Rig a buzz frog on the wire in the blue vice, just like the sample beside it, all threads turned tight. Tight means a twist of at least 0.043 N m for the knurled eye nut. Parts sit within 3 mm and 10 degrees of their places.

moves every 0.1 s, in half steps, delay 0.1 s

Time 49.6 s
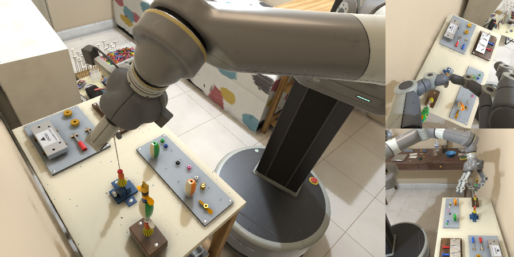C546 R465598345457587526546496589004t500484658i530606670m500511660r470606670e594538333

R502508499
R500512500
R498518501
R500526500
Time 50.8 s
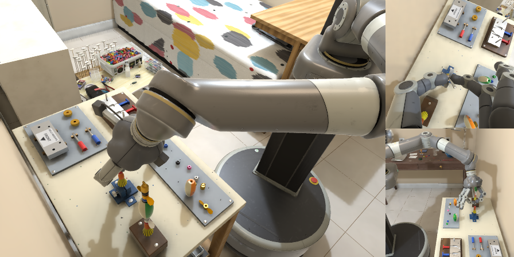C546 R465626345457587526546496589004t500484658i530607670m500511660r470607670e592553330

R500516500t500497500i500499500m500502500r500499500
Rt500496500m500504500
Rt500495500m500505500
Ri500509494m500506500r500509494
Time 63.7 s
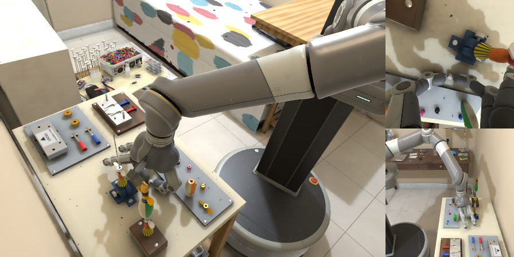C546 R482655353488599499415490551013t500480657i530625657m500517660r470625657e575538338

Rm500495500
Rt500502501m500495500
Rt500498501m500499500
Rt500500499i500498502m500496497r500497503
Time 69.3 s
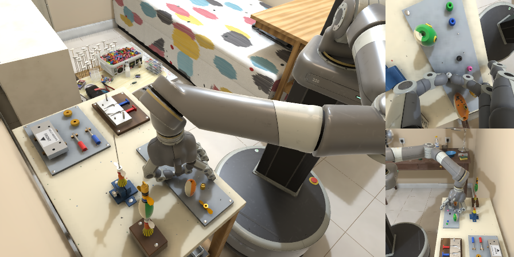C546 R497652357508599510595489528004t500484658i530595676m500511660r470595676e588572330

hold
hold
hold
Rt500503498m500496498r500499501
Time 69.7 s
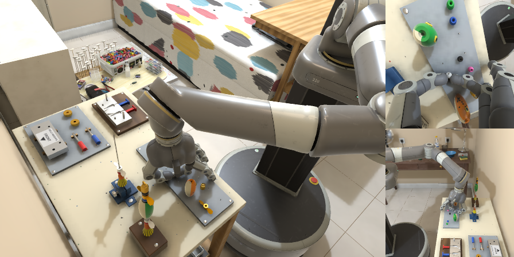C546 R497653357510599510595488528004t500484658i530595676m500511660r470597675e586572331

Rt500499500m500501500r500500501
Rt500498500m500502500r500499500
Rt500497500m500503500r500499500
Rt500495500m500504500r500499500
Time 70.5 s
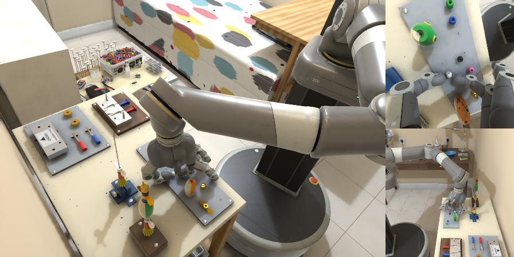C546 R497654357509599509596489528017t500479657i530606671m500519660r470605671e587573331

Ri500510492r500516488
R500492500t500496502i500512491
R500478500e504490499
R500468500t500501501i500506495r500502498e504486499
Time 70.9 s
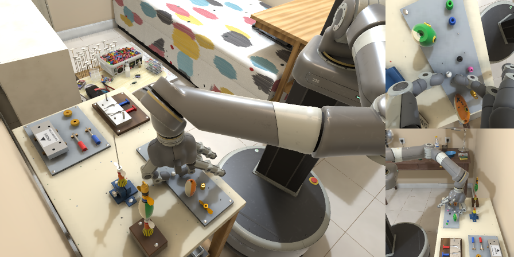C546 R497652357508599510596490528022t500475658i530620661m500520660r470623658e588572330

R500468500t500503500
R500476500r500501499
R500486500i500501499
R500492500
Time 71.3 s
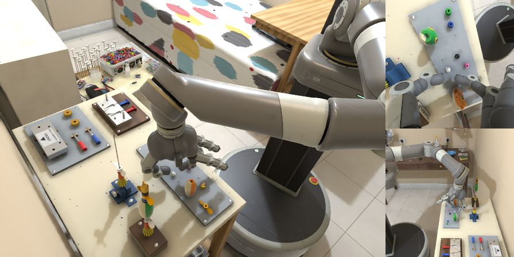C546 R497646357508599510596490528020t500477658i530624658m500520660r470624657e588569330

Rt500501500
hold
hold
R500496500495496497500
R499494503488492496500
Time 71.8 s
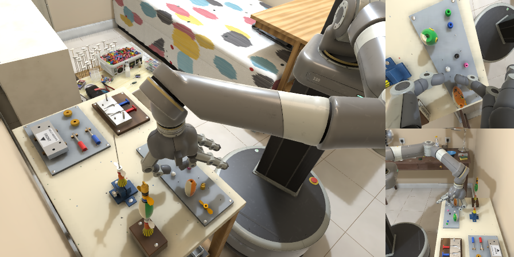C546 R497646357508599510596490528020t500477658i530625657m500520660r470625657e588568330

R499494504481486494500
R499496504476482491500
R497498505475480489500
R497498505475480487500
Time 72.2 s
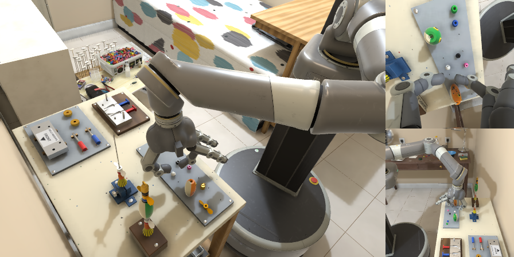C546 R497644357512599497592490539020t500478658i530625657m500520660r470625657e582560332

R497496505474482485500
R497496503476482485500
R499498504478480484500
R499498503478480484500
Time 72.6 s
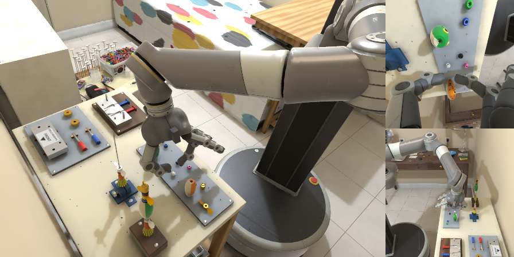C546 R497644358524595481584489554020t500478658i530625657m500520660r470625657e569550338

R497496503477482482500
R497496505479482482500
R497504505485486488500
R498510501491492492500
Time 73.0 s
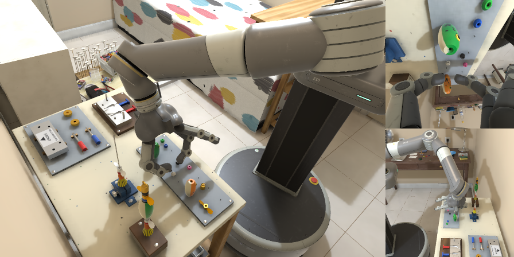C546 R497643358540587471573489568020t500478658i530625657m500520660r470625657e555543349

R502510499
R500508500
hold
R500502500
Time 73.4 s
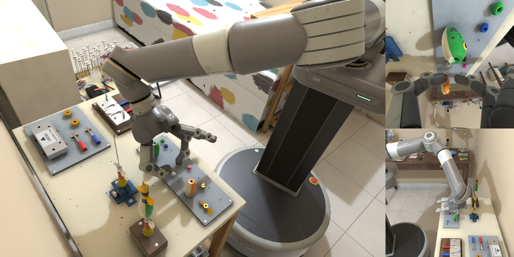C546 R497645358544584469570490571020t500478658i530625657m500520660r470625657e551544351

hold
hold
R500514500
R500528500
R500534500e495530497
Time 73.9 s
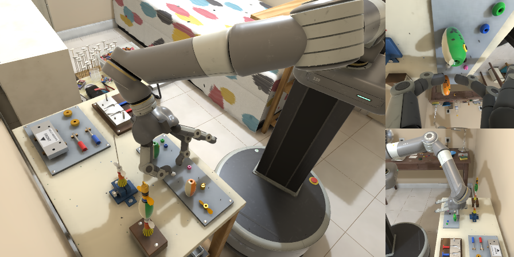C546 R497646359544584469570490571020t500478658i530625657m500520660r470625657e551545351

R500530500t500504500m500495500e497528497
R500518500t500505500
R500508500m500495500
Rt500504500m500495500
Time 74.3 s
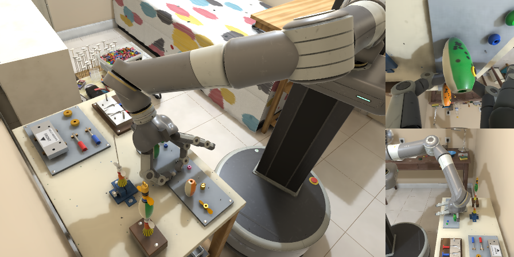C546 R497653358544584469570490571014t500480658i530625657m500517660r470625657e550550351

Rt500503500m500495500
R503504501t500503500m500495500
Rt500504500m500495500
Rt500500499i500499501m500497498r500499501
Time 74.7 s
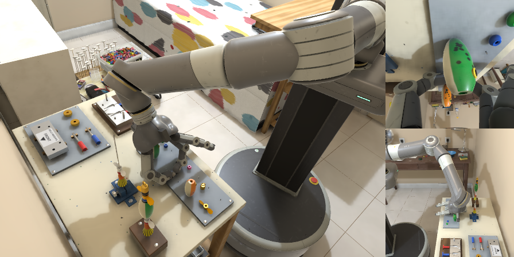C546 R497653358543584469570490571006t500483658i530625657m500513661r470625657e550550351

Rt500501498i500495504m500495496r500496504
Ri500493506r500494505
R500498500t500503499i500493506m500494498r500493506
R500492500t500504499i500492506r500492506
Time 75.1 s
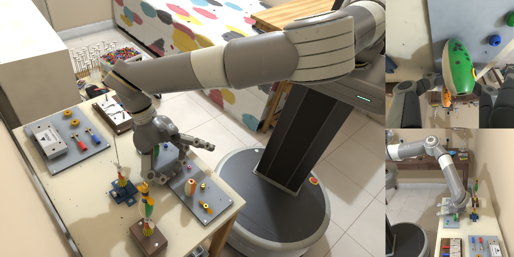C546 R497653358543585469570490571005t500483657i530621660m500511659r470622659e550550351

R500486500t500505499i500492506m500494498r500492506
R500480500t500504498i500492506m500495497r500492506
R497468497504496505500i500492505m500496498r500492505
R492456494508490510500t500503498r500492505
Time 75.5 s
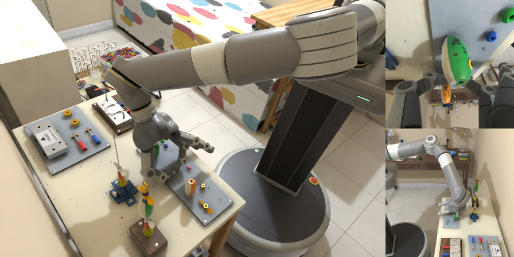C546 R497650358544584469570490571004t500483658i530612667m500511660r470613666e551548351

R487448492513482515500i500497502
R482444491515478520500i500496502r500495503
R480446490516478524500i500496502r500496502
R482448489517478526500i500497502e557488469
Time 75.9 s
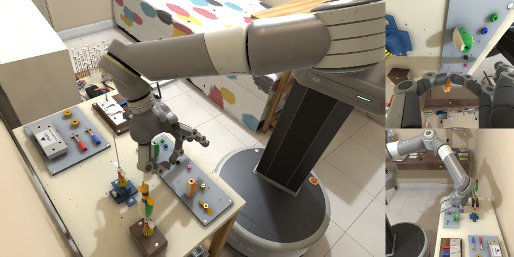C546 R494639357536591481562491578004t500483658i530607671m500511660r470605671e558542347

R482450489515478527500t500504498i500496502m500494497r500496502
R480452490513478527500m500495497
R480454490513478527500t500503499i500497501m500496498
R482454489511478528500t500503498
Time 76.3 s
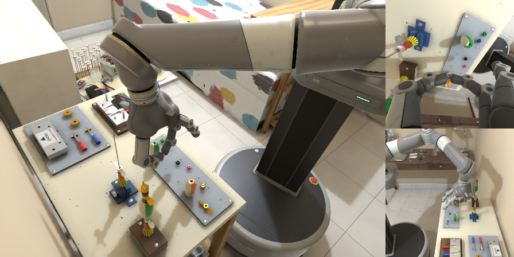C546 R489628355519598497550493586004t500483658i530601673m500511660r470601673e571538341

R482452489509478528500r500501500
R480452492509478528500t500504498i500499500m500494497r500499501
R480452492509480528500m500495497r500499500
R480452490508480529500i500498501r500497501e557506481
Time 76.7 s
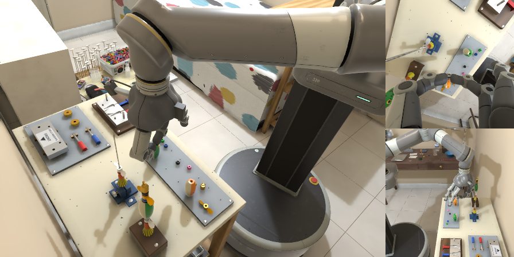C546 R484618353497600506536495593004t500483658i530600674m500511660r470601674e583536336

R482452489506478530500i500500501r500499500
R480454490506478530500i500499501r500499500
R480456490504480530500t500505497i500498501m500493496r500498501
R480458490502480531500i500497501r500497501
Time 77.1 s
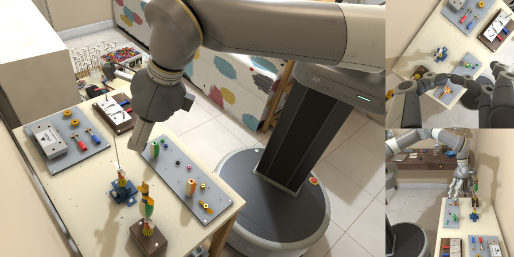C546 R479607351474596509521497598004t500483658i530599674m500511660r470598674e595536333

R482466489502480531500t500506497i500497501m500491495
R480476490500480532500r500498501
R480486490500480532500
R480492492497480530500r500499501
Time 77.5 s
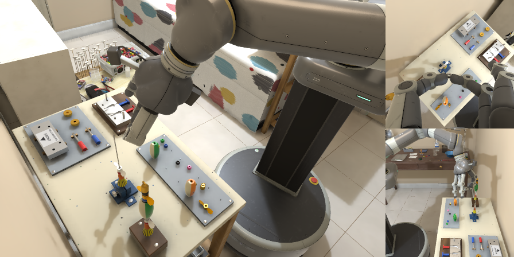C546 R474599349451587504505499600004t500484658i530596676m500511660r470596675e605537331

R485496492497484524500
R491498497497490516500
R495502497499494509500
R497504499499498504500i500499501m500492496
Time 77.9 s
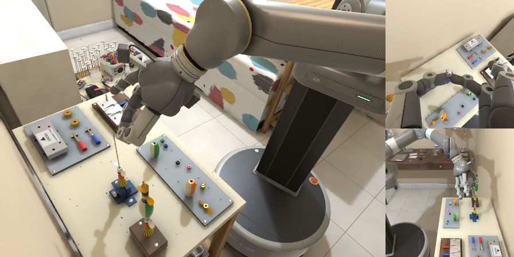C546 R470597347436577496493500600004t500484658i530595676m500511660r470595676e611539331

R499506498t500504498m500495497
R500506500501500502500t500503498i500502499m500496498r500503499
Ri500504498r500505498
Ri500506497r500506497
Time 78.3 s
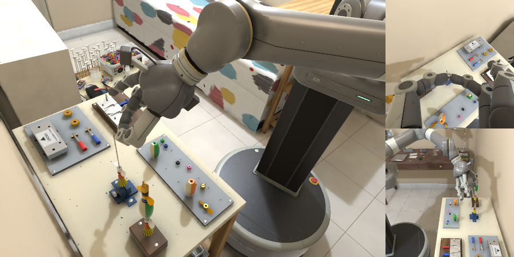C546 R470598347435575495492500600004t500484658i530595676m500511660r470595676e611540330

hold
hold
Ri500502499r500502499
hold
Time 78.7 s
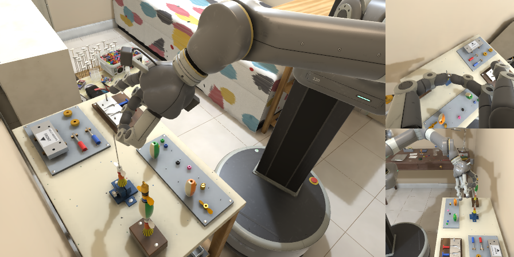C546 R470598347434575495492500600004t500484658i530601673m500511660r470602673e612540330

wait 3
R492502496499500496500
R485504492500500494500
R482504491502500493500
R485504492502500493500
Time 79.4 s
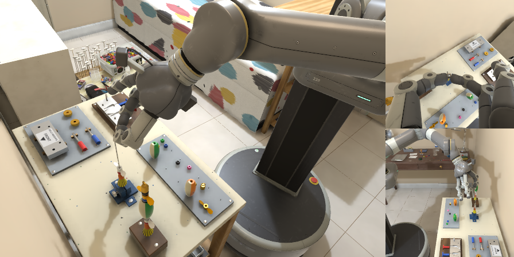C546 R468599346436577495492500600004t500484658i530601673m500511660r470602673e609540330

R492504494
R496506499
R500508500
R502512499e501512497
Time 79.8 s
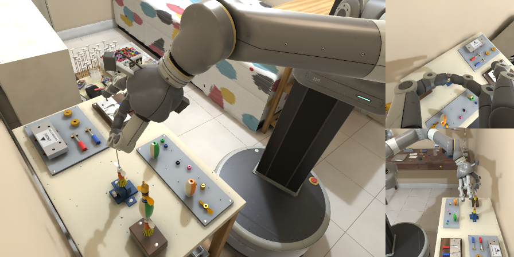C546 R466600345439579496492499600004t500484658i530601673m500511660r470602673e605540331

R500522500e501520496
R500534500
R500554500
R501572502
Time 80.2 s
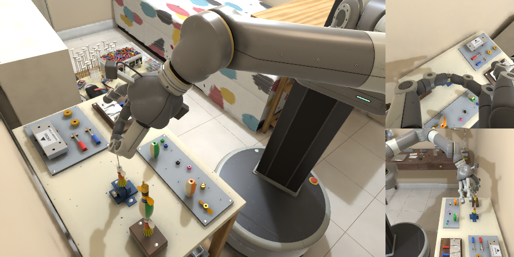C546 R466605345439579496492500600004t500484658i530601673m500511660r470602673e605543330

R500582500
R500582500t500502498m500497498e493556492
R500566500t500501500m500499500
R500544500t500499500m500501500
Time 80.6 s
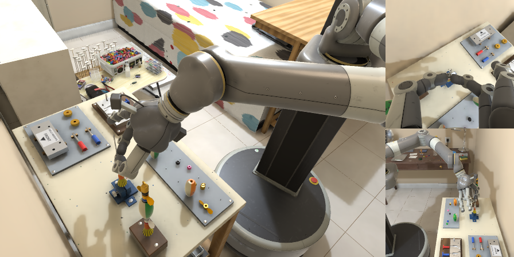C546 R466622345439579496492499600004t500484658i530601673m500511660r470602673e604553328

R501522502t500498500m500502500
R500506500t500496500m500504500
Rt500495500m500505500
Rt500495500i500511493m500508500r500511493
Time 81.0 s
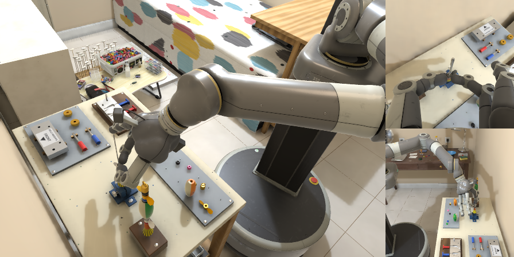C546 R466628345439579496492499600008t500482658i530601673m500513661r470602673e604557328

Ri500516490r500516490
Ri500518488r500516489
R501498502i500513491m500501500r500513490
R509486501t500491500i500509493m500508499r500508493
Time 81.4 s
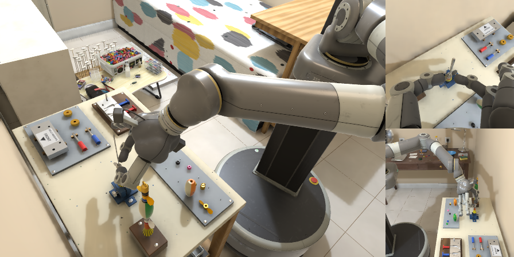C546 R466628345439579496492499600019t500478658i530615665m500520661r470616664e604557328

R522474503r500506495
R533478525501494497500t500493500m500507500
R540492552502486493500i500501499
R537514574501480491500i500501499e483468506
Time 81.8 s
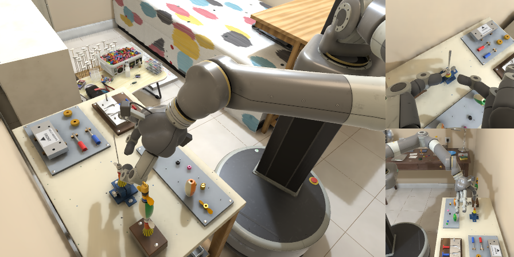C546 R470624347439579495490499600033t500471658i530624658m500527660r470624657e607553328

R530532585503478491500m500501500
R526540584503478491500
R526540580503478491500i500502498
R520534561502482493500
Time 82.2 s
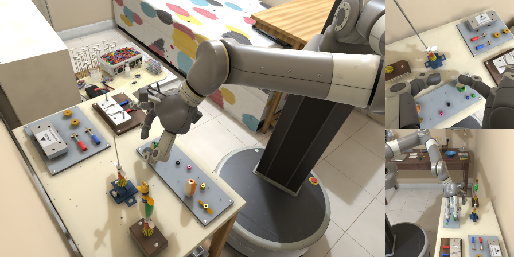C546 R478630364446583487474498597036t500469658i530623659m500528660r470624657e600547329

R512528536503490495500
R505520515
R501512504501498497500
Ri500503497
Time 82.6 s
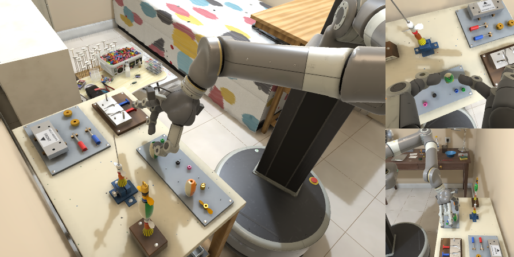C546 R481637373450585483466498594036t500469658i530623659m500529660r470624657e593547331

hold
hold
R500518500
R500538500
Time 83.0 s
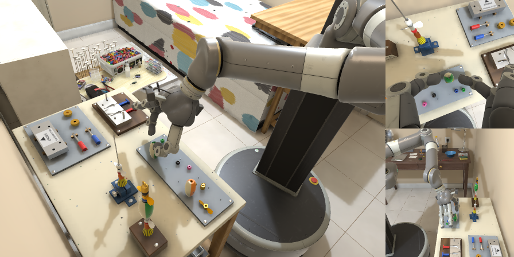C546 R481637373451585483465498594036t500469658i530622659m500529660r470624657e592547331

R499546503e492542496
R500542500t500504500i500502498m500496500
R502530499t500505500m500495500
R500512500m500495500
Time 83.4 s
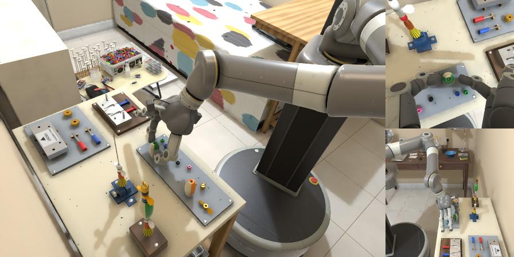C546 R481646374451586483465498594035t500470658i530622659m500528660r470624657e590554330

Rt500503500m500495500
Rt500503500m500495500
Rm500495500
Rt500499500m500499500
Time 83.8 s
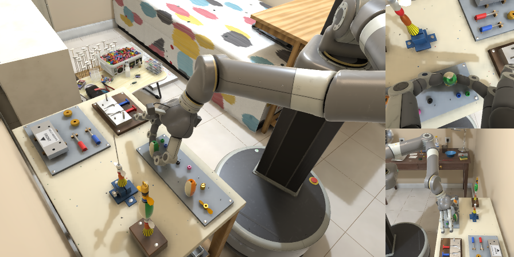C546 R481648374451585483465498594025t500474658i530621660m500522660r470624657e590555330

Rt500500499m500498498r500499501
R500492500t500502498i500499500m500495497r500494505
R499482498t500504497i500495504m500493496r500493506
R498466494t500504498i500492506r500493506
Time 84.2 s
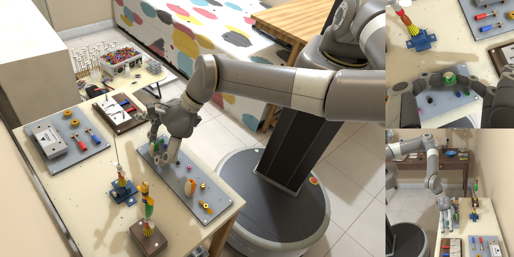C546 R481647374451585483465498594023t500474658i530621661m500521660r470623658e590555330

R494448489t500505499i500494505m500493498r500492506
R489430480i500496503r500492506
R482418472500502500500i500498501r500492506e517448507
R481412468m500492497r500492505e520450508
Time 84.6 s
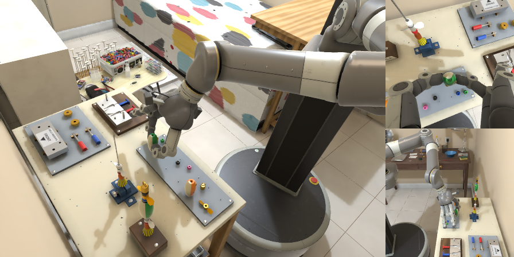C546 R480636371451585483465498594021t500475657i530610669m500520660r470614666e593546331

R480412466t500504498r500492505e518454509
R480412466i500496502e516458510
R480414466i500494503r500494503
R480414465
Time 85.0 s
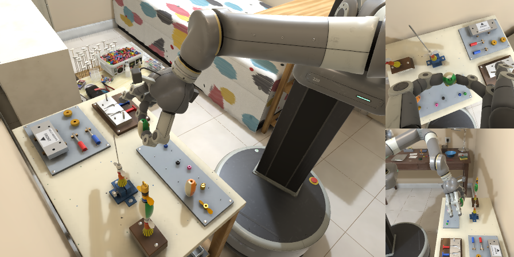C546 R476616364451585484466498594021t500475658i530608670m500520660r470605672e597536333

R480414465i500494503r500495502
R479420463500502500500i500494503r500495502
R479432463i500494503r500495502e499490504
R480458466
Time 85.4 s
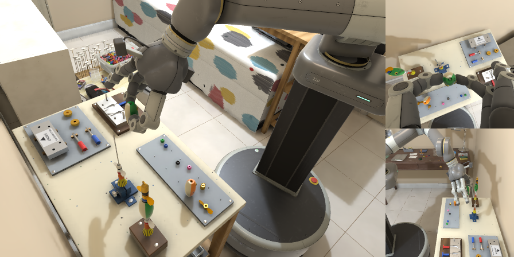C546 R471597356451585484467498594021t500475657i530600674m500520660r470599674e599528335

R483482474i500496502r500497501
R491496484
R496502493
R499504496
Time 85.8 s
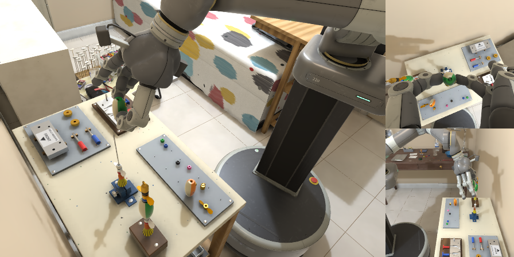C546 R468592350451586485467498594021t500475657i530596676m500520660r470595676e597528335

R499504498
hold
hold
R495504491
